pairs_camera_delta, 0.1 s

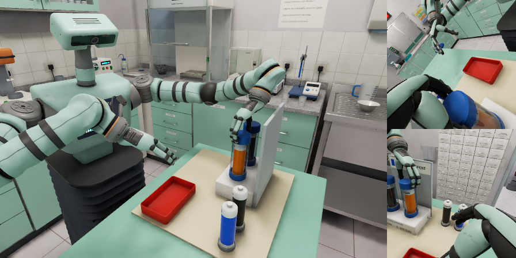R -94 66 623, 35 52 78, 82 24 -53, 81, tips 13 -10 103, 18 89 104, 3 90 105. L 148 21 713, -1 91 42, 72 -28 64, 57, tips 13 -4 105, 18 -73 105, 4 -74 105. Base. Camera 536, 0 -91 -42

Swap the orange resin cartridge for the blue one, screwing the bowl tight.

R: position x=+0 y=+0 z=+0 rotation rx=+0.1 ry=+0.0 rz=+0.0 | L: position x=-1 y=+0 z=-1 rotation rx=+0.1 ry=+8.8 rz=+3.3 grip=-6 thumb thumb_x=+0 thumb_y=-3 thumb_z=+0 index index_x=+0 index_y=+2 index_z=+0 middle middle_x=+0 middle_y=+3 middle_z=+0 | base forward=+0 left=+0 turn_left=+0.0
